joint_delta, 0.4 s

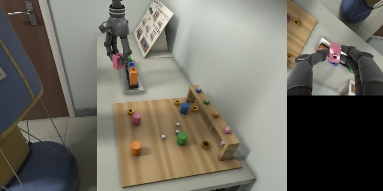R joints 142 6 -113 110 -55 43 58, 580 142 151, 0 -1 -100, -75 66 0, 26, tips 0 -26 176, 15 23 178, -15 23 178. Torso joints 464. Base. Camera 739 -586 531, -4 78 -62, 99 9 5

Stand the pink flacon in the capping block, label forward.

R525434474431554540219485t500517493i500487495m500487496 T501 B500500500
